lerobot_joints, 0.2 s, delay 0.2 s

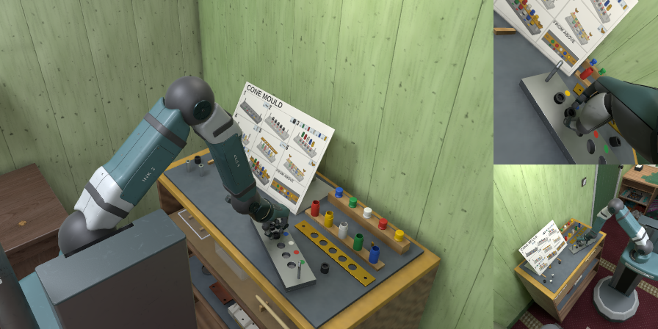R joints 90 43 121 -23 0, 74 -511 908, 0 -2 -100, 0 -100 2, 11, tips 15 29 124, 15 67 125, 7 44 64. Torso joints 741. Base. Camera -685 149 1918, 64 -47 -60, -60 -80 -1
{"j1.pos": 90.1, "j2.pos": 43.5, "j3.pos": 120.9, "j4.pos": -22.8, "j5.pos": -0.5, "grip.pos": 12, "thumb_x.pos": 15.4, "thumb_y.pos": 29.2, "thumb_z.pos": 123.8, "index_x.pos": 15.2, "index_y.pos": 67.4, "index_z.pos": 125.4, "middle_x.pos": 6.9, "middle_y.pos": 44.0, "middle_z.pos": 63.6, "t1.pos": 740.5, "forward.pos": 0.0, "left.pos": 0.0, "turn_left.pos": 0.0}

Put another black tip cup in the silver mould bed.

{"j1.pos": 90.1, "j2.pos": 40.9, "j3.pos": 121.7, "j4.pos": -21.0, "j5.pos": -0.5, "grip.pos": 22, "thumb_x.pos": 15.4, "thumb_y.pos": 21.9, "thumb_z.pos": 124.0, "index_x.pos": 15.3, "index_y.pos": 70.4, "index_z.pos": 125.5, "middle_x.pos": 6.3, "middle_y.pos": 43.7, "middle_z.pos": 73.3, "t1.pos": 740.5, "forward.pos": 0.1, "left.pos": 0.0, "turn_left.pos": 0.0}
